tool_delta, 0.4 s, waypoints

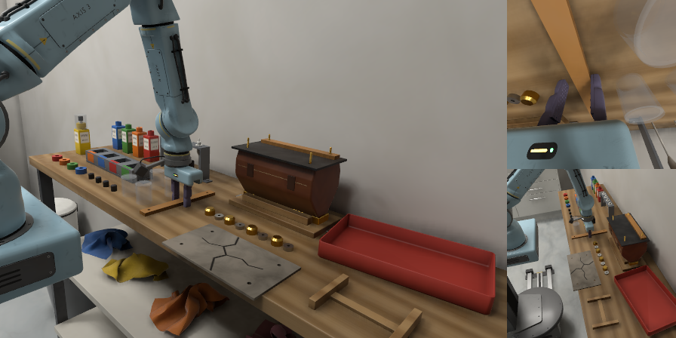R -177 336 850, -1 100 0, -74 -1 67, 36. Base. Camera 350, 1 28 96, 100 -5 0

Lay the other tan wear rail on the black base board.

R500499500500500500464 B500500500
